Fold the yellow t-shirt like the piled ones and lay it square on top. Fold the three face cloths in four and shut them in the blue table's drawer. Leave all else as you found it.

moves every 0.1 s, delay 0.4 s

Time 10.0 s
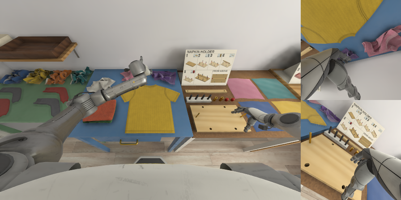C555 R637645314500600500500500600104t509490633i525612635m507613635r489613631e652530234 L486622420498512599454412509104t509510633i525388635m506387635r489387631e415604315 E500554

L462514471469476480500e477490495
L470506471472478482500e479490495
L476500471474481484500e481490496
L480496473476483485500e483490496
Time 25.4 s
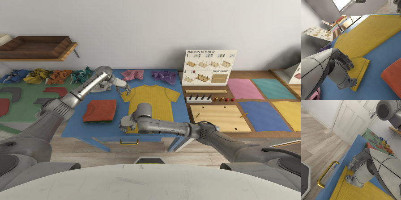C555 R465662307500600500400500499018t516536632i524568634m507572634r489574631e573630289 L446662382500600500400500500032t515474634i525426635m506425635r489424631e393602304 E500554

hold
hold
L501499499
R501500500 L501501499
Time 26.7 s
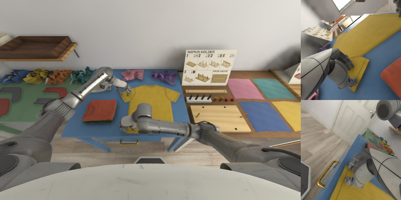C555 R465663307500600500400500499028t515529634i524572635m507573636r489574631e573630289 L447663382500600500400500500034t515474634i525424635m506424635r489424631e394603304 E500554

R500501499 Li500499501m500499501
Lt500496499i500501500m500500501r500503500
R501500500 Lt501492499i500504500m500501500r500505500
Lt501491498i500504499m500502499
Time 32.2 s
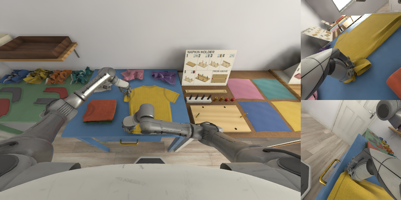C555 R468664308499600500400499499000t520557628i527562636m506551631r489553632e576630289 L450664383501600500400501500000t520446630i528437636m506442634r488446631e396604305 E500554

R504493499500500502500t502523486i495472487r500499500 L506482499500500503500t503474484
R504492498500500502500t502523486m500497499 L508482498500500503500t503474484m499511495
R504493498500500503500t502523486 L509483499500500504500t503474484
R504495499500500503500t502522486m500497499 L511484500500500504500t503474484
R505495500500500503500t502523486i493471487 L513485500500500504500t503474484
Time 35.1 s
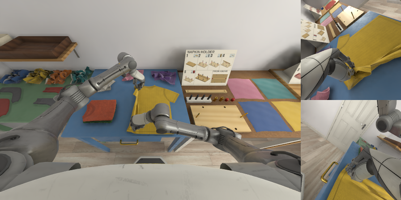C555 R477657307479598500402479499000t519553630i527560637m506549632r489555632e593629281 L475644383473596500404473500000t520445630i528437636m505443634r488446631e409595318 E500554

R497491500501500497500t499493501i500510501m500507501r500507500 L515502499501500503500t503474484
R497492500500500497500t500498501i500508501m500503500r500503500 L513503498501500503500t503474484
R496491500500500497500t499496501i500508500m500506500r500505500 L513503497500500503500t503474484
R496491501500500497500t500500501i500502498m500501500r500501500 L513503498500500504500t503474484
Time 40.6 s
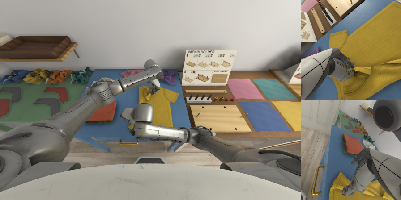C555 R468646312500600500417500555055t511502634i516598635m507547580r489544571e567634283 L499657381450587500413450500000t520445630i527436637m506443635r488447631e440594325 E500554

R499503499501515499500t501505500i500496500 Lt503474484
R499503499501514500500i500495500 Lt503474484
R500503499500515500500t501504500i500496500 Lt503474484
R500503499500515500500t501503500i500496500 Lt503474484
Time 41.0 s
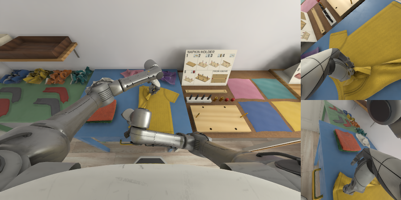C555 R468648312500600500431500572047t511507634i516593635m507547580r489544571e562638277 L499657381450587500413450500000t520445630i527436637m506443635r488447631e440594325 E500554

R500506499501515499500t501503500i500496500 Lt503474484
R500510499501516499500t501503500i500496500 Lt503474484
R500513499500517500500i500496500 Lt503474484
R500515499500517500500t501503500i500496500 Lt503474484
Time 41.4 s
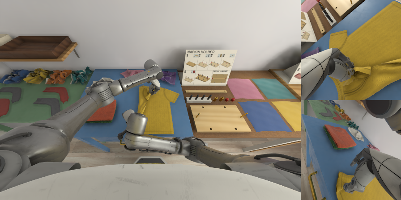C555 R468649312500600500448500586040t512512634i516588635m507547580r489544571e556640271 L500657381450587500413450500000t520445630i527436637m506443635r488447631e440594325 E500554

R500517499501517500500i500496500e491502489 Lt503474484
R500517499501515500500t501503500e494500496 Lt503474484
R501511499500510500500t501503500e497500501 Lt503474484
Rt501503500e499500502 Lt503474484
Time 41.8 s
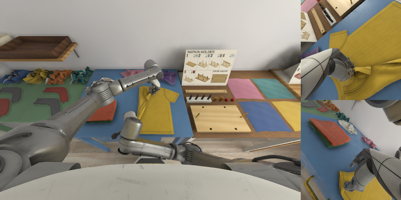C555 R468653312500600500470500595034t513515634i516583635m507547580r489544571e551642265 L500657381450587500413450500000t520445630i527436637m506443635r488447631e440594325 E500554

R500499499i500497500 Lt503474484
Rt500509499i501489498m500500497r500500498 Lt503474484
Rt500500501i500501500m499500500r500499500 Lt503474484
Rt500500501m500500501r500500501 Lt503474484
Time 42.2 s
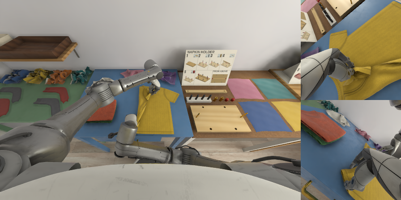C555 R468660312500600500491500600029t513518634i516580635m507547580r489544571e548643261 L500657381450587500413450500000t520445630i527436637m506443635r488447631e440594325 E500554

R500501500r500500501 Lt503474484
R500505500 Lt503474484
R501508501 Lt503474484
R501509501 Lt503474484
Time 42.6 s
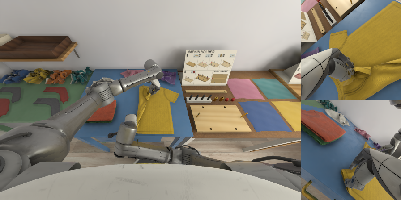C555 R468660312500600500491500600020t514524633i517573634m507547578r489543570e548643262 L500657381450587500413450500000t520445630i527436637m506443635r488447631e440594325 E500554

R501507500 Lt503474484
Lt503474484
Lt503474484
Lt503474484
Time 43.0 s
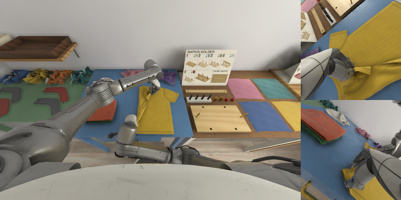C555 R468662313500600500491500600026t514521635i517580635m507547580r489543571e548643261 L500657381450587500413450500000t520445630i527436637m506443635r488447631e440594325 E500554

Rt500500499 Lt503474484
Lt503474484
R500500499 Lt503474484
R500501499 Lt503474484
Rt500501500i500499500 Lt503474484
Rt500505500i500495500m500500499r500500499 Lt503474484
Rt501509499i501491499m500500496r500500497 Lt503474484
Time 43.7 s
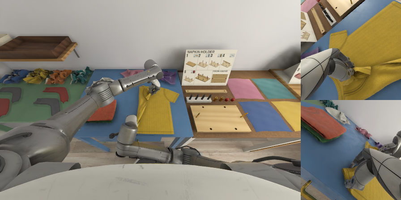C555 R468664313500600500491500600026t514522634i517580635m507547580r489543571e549643261 L500657381450587500413450500000t520445630i527436637m506443635r488447631e440594325 E500554

R500501499t501514497i501485497 Lt503474484
Rt501514497i502485497m500500496r500500497 Lt503474484
Rt500507499i500493499m500500497r500500497 Lt503474484
Rt499500501i500501501m500500497r500500497 Lt503474484
R501500500t499497502m500500497r500500497 Lt503474484
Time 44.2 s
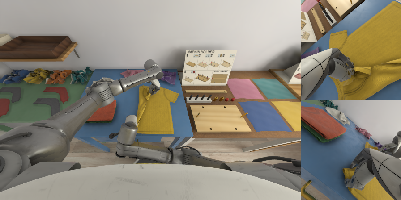C555 R468664313500600500491500600020t514525634i517577635m507547579r489543570e549643261 L500657381450587500413450500000t520445630i527436637m506443635r488447631e440594325 E500554

Ri499503501m500500497r500501497 Lt503474484
R500501499t499497501i499503501m500501498 Lt503474484
R500501499m500500501r500501500 Lt503474484
Rm500500502r500500502 Lt503474484
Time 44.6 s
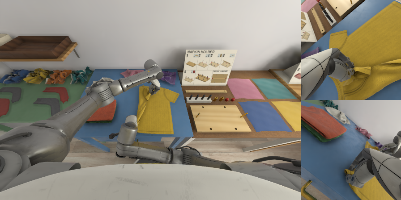C555 R468664313500600500491500600003t516536632i518565633m507547574r489544566e549643261 L500657381450587500413450500000t520445630i527436637m506443635r488447631e440594325 E500554

Rt499494501i499505501r500499504 Lt503474484
Rt498492501i499508501m500500502r500499506 Lt503474484
Rt498491501i499509501m500500502r500499506 Lt503474484
R501501499t498492501i499508501m500500502 Lt503474484
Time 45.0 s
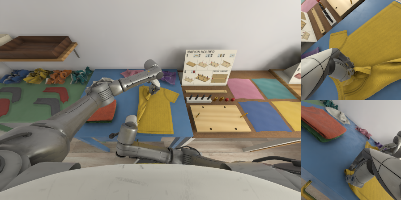C555 R468664313500600500491500600006t516535633i517567634m507547572r489545564e549643261 L499657381450587500413450500000t520445630i527436637m506443635r488447631e440594325 E500554

Rt499493501i499507501m500500502 Lt503474484
Rt500499501i500503501m500500505 Lt503474484
R501501499t500507499i500496499m500500503r500500499 Lt503474484
Rt501514498i501489498m500500499r500500497 Lt503474484
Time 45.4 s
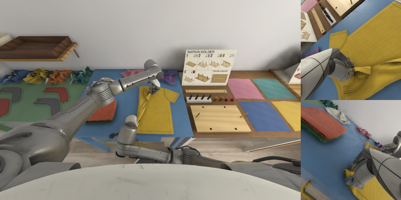C555 R468664313500600500491500600015t515529633i517573635m507547575r489543571e549643261 L500657381450587500413450500000t520445630i527436637m506443635r488447631e440594325 E500554

R500501499t501517496i502484496 Lt503474484
Rt501514496i502487497m500500497r500500497 Lt503474484
Rt500509498i501492498m500500497r500500497 Lt503474484
Rt499501500i500500501m500500497r500500497 Lt503474484
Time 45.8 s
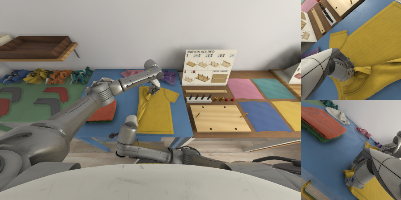C555 R468664313500600500491500600015t515529634i516574635m507547579r489543571e549643261 L500657381450587500413450500000t520445630i527436637m506443635r488447631e440594325 E500554

R501500499t498498501i499502501m500500497r500500497 Lt503474484
Rt499497501i499503501m500500497r500500497 Lt503474484
R500501499t499496502i499504502r500501497 Lt503474484
Rt498495502i499504502m500501499r500502499 Lt503474484
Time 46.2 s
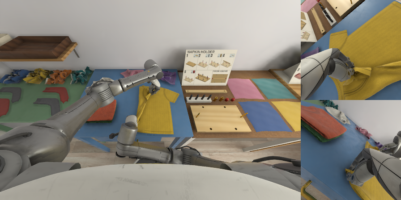C555 R468664313500600500491500600000t517542631i518561632m507547574r489543567e549643261 L500657381450587500413450500000t520445630i527436637m506443635r488447631e440594325 E500554

Ri499504502m499500501r500501501 Lt503474484
Ri499504501m499500502 Lt503474484
Rt499494501i499505501r500499504 Lt503474484
Rt499493501i499506501m500498505r500499506 Lt503474484
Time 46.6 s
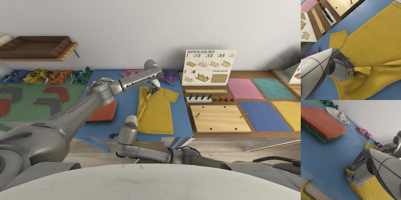C555 R468664313500600500491500600000t517541632i517563633m507547571r489544563e549643261 L499657381450587500413450500000t520445630i527436637m506443635r488447631e440594325 E500554

R501501500t498492501i499506501m500500507r500499506 Lt503474484
Rt499493501i499506501 Lt503474484
Rt499494501i499505501m500501504 Lt503474484
Rt500498501i500502501 Lt503474484
Rt500506499i500496499m500501500r500500499 Lt503474484
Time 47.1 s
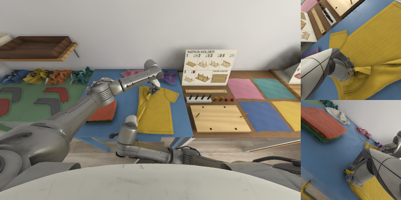C555 R468664313500600500491500600003t516536633i517566634m507546575r490544569e549643261 L500657381450587500413450500000t520445630i527436637m506443635r488447631e440594325 E500554

R500501499t501513497i502489497m500500497r500500497 Lt503474484
Rt501516495i502485495 Lt503474484
Rt501512496m500500497r500500497 Lt503474484
Rt500508498m500500497r500500497 Lt503474484
R501501499t500508498i501493498m500500497r500500497 Lt503474484
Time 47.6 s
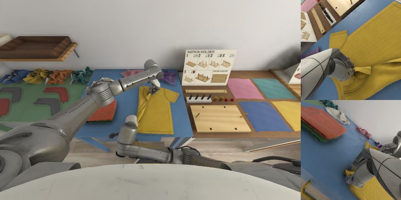C555 R468664313500600500491500600008t516533634i517568635m507547580r490543571e549643261 L500657381450587500413450500000t520445630i527436637m506443635r488447631e440594325 E500554

Rt500508498m500500497r500500497 Lt503474484
R500502499t500508497i501491497m500500497r500501497 Lt503474484
Rt500507498i501492498m500500497r500501497 Lt503474484
Rt500506498i501494498m500500497r500501497 Lt503474484
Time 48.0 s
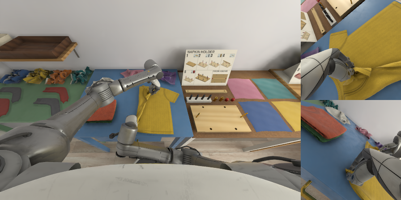C555 R468664313500600500491500600000t517542631i518560632m507547576r490543567e549643261 L500657381450587500413450500000t520445630i527436637m506443635r488447631e440594325 E500554

Rt500505499i501495499m500500497 Lt503474484
Rt500509497i501491497m500500497r500501498 Lt503474484
R501502499t500510497m500501498r499502499 Lt503474484
R501501499t501511497i502490497m500501498 Lt503474484
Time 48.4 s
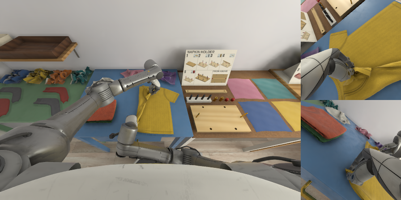C555 R468665313500600500491500600000t517543632i518560633m507547572r490544563e549643261 L499657381450587500413450500000t520445630i527436637m506443635r488447631e440594325 E500554

Rt501511496i502490496m500501499 Lt503474484
R500502499t501511496i502489496 Lt503474484
Rt501511496 Lt503474484
Rt501511496 Lt503474484
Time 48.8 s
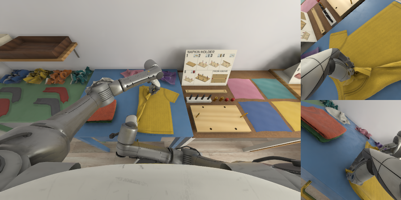C555 R468664313500600500491500600000t517543632i518560634m507548568r489546560e549643261 L500657381450587500413450500000t520445630i527436637m506443635r488447631e440594325 E500554

Rt501511496 Lt503474484
R501501499t501511496 Lt503474484
Rt501511496 Lt503474484
R500502499t501511496 Lt503474484
Rt501511496 Lt503474484
Rt501511496 Lt503474484
Rt501511496 Lt503474484
Rt501511496 Lt503474484
Rt501511496 Lt503474484
Rt501511496 Lt503474484
R501499498500500502500t501511496 Lt503474484
R502493498500500505500t501511496 Lt503474484
R504488498500501507500t501511496 Lt503474484
R506486497500502508500t501512496 Lt503474484
R507487496500502509500t501512496 Lt503474484
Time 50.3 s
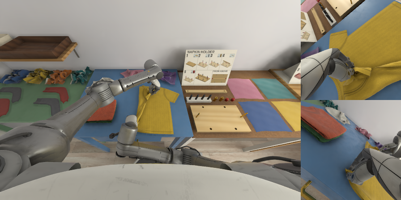C555 R468664313500600500491500600000t517543632i518560634m507548568r489546561e549643261 L499657381450587500413450500000t520445630i527436637m506443635r488447631e440594325 E500554

R509489496499502510500t501512496 Lt503474484
R511491496499502512500t501512496i502488496 Lt503474484
R512493496500503513500t501512496 Lt503474484
R513494496500503513500t501512496e525502485 Lt503474484
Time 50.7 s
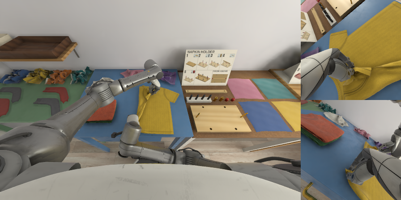C555 R469660312491600500492499600000t517543632i518560634m507548568r489546561e552644258 L500657381450587500413450500000t520445630i527436637m506443635r488447631e440594325 E500554

R514495495499502513500t501513495i502487495 Lt503474484
R515497496499501513500t501513495 Lt503474484
R515499496500501513500t501513495 Lt503474484
R515501496500501514500t501513495 Lt503474484
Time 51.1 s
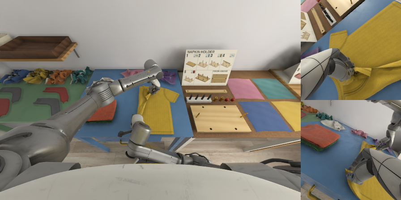C555 R473656311474597500496499600000t517543633i518560634m507548568r489546561e559646252 L500657381450587500413450500000t520445630i527436637m506443635r488447631e440594325 E500554

R515502497500501514500t501513495 Lt503474484
R515504497500501514500t501513495 Lt503474484
R514505498500500514500t501513495e531493482 Lt503474484
R514506498500500514500t501513495e530492483 Lt503474484
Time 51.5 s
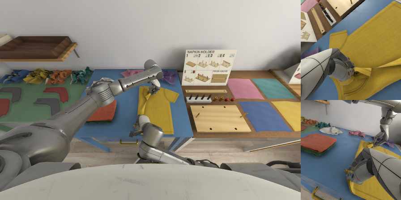C555 R478655310457590500498500600000t517543633i518560634m507548568r489546561e571646244 L499657381450587500413450500000t520445630i527436637m506443635r488447631e440594325 E500554

R514507498500500514500t501513495 Lt503474484
R513509498500500514500t501513495 Lt503474484
R511510498500500514500t501513495 Lt503474484
R508508499500501511500t501513495 Lt503474484
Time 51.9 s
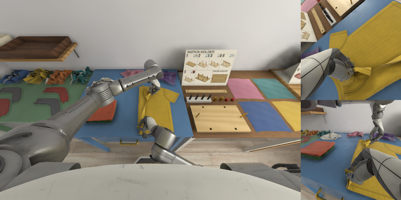C555 R484656309439579500499500600000t517543633i518560634m507548568r489546561e583644235 L499657381450587500413450500000t520445630i527436637m506443635r488447631e440594325 E500554

R504504499t501513495 Lt503474484
Rt501513495 Lt503474484
R499500499500500500500t501513495 Lt503474484
Rt501513495 Lt503474484
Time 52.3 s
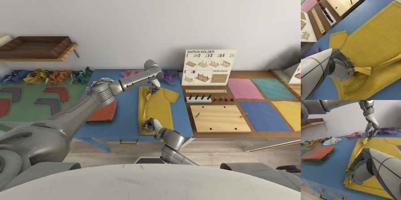C555 R489659308424565499499500600000t517543633i518560634m507548568r489546561e593640227 L499657381450587500413450500000t520445630i527436637m506443635r488447631e440594325 E500554

Rt501513495 Lt503474484
R500499499500500502500t501513495 L500499499500500501500t503474484
R499498499500500505500t501513495 L501500499500500504500t503474484
R499497499500500508500t501513495 L502500499500500506500t503474484
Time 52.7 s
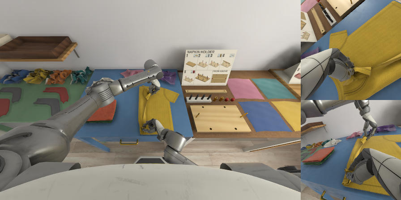C555 R490660308421562500499500600000t517543633i518560634m507548568r489546561e594640224 L499657382450587500413450500000t520445630i527436637m506443635r488447631e440594325 E500554

R499497500500500509500t501513495 L503500499500500507500t503474484
R498497500500500509500t501513495 L502500499501500508500t503474484
R498497499500500509500t501513495 L502500499501500507500t503474484
R498497499500500509500t501513495 L502500499500500507500t503474484
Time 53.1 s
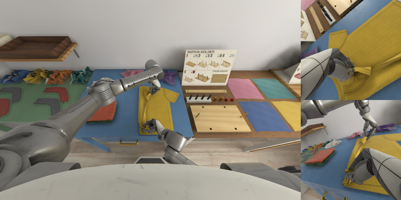C555 R489660308418558499499500600000t517543633i518560634m507548568r489546561e595639224 L500657382447585500415447500000t520445630i527436637m506443635r488447631e441594325 E500554

R498498499500500509500t501513495 L501500499500500507500t503474484
R499498499500500507500t501513495 L502500498500500505500t503474484
Rt501513495 Lt503474484
Rt501513495 L499499499t503474484
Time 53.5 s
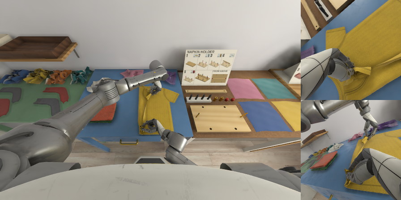C555 R488658309411546499499500600000t517543633i518560634m507548568r489546561e595639221 L500657382438579500421438500000t520445630i527436637m506443635r488447631e447592326 E500554

Rt501513495 Lt503474484
Rt501513495 Lt503474484
Rt501513495 Lt503474484
Rt501513495 Lt503474484
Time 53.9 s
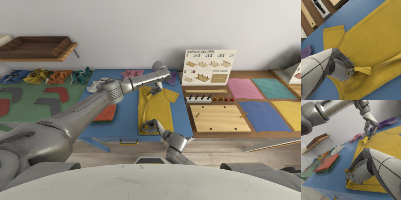C555 R488657309408539499499500600000t517543633i518560634m507548568r489546561e594639220 L501658381433575500425433500000t520445630i527436637m506443635r488447631e452591326 E500554

Rt501513495 Lt503474484
Rt501513495 Lt503474484
Rt501513495 Lt503474484
Rt501513495 Lt503474484
Rt501513495 L499498499t503474484
Rt501513495 Lt503474484
Rt501513495 Lt501483490i494523490m500508496r500498500
Rt501512495 L499499499500500501500t499500500i496513496m501502499r500495500
Rt501508497i501491497m500500502r500499502 Lt497514504i499504498m501496500r500491500
Rt499501500i499498500m500500505r500499506 Lt497516505i502504498m501494501
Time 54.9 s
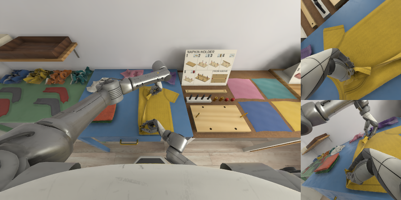C555 R488657309408539499499500600000t517543633i518560634m507548568r489546561e595639220 L501657382434575500425434500000t520445630i527436637m506443635r488447631e452591326 E500554

Rt499496501i499503501m500497509r501497510 Lt496519505i501505497m501493501
Rt499493501i499506501m499499509 Lt497515503i500503498r500498500
Rt499492501i499507501 Lt499505500i500498500r500498500
R499499499501501500500t499496501i499503501m500501504r500500502 Lt500500499m500499500r500497500
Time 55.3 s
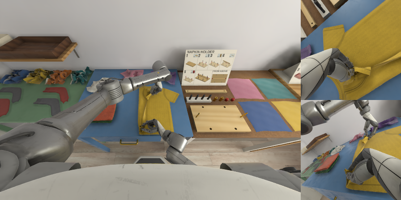C555 R488657309408539499499500600000t517542633i518560634m507548569r489546562e595639220 L500657382433574500426433500000t519448630i525434637m506442634r488441631e453590326 E500554

Rt499496500i499504500m500500502 Li500496501m500498500r500497500
Rt500499500i500501500 L499498499t500499500i500497501r500497500
Rt500496500i500504500 Lt500502500i500497500m500498500r500497500
R500499499t500499500i500501500 L500498499m500498500
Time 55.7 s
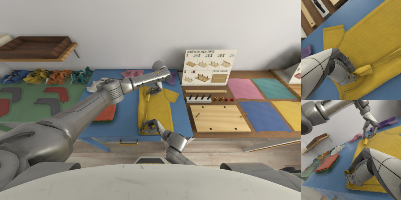C555 R488657309408539499499500600005t516535634i517566636m506547579r490543571e595639220 L501657382433574500426433500012t516465635i525438635m507436635r488437631e453590326 E500554

Rt499496500i499504500 Lt500503500i500497500m500497500r500497500
Rt500499500i500501500 L500498499t500501500i500498500m500498500r500499500
Rt499497500i499504500 Lt500503500i500497500m500497500r500497500
R500499500t500499500i500501500 L500498499t500502500m500499500r500499500
